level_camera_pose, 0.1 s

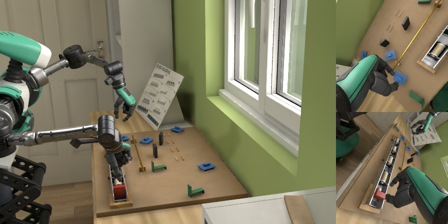R -180 582 1208, 17 99 0, -7 2 100, 13, tips 15 27 124, 15 67 126, 7 44 68, -10 40 62, -22 40 55. L -227 550 1718, -37 93 9, -91 -38 15, 10, tips 15 -28 124, 16 -62 125, 6 -43 74, -10 -40 65, -21 -39 59. Base. Camera 686, -1 30 96, 100 4 0
R455646552517599500493502600013t500500500i500500500m500500500r500500500l500500500 L443638680463593509409462515010t500500500i500500500m500500500r500500500l500500500 B500500500

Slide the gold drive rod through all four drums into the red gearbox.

R457645561513599489515509599013t500499500m499500506r499499503l501499504 L452643683454589498411454495003t500496499i500501499m500500499r500500499l500500499
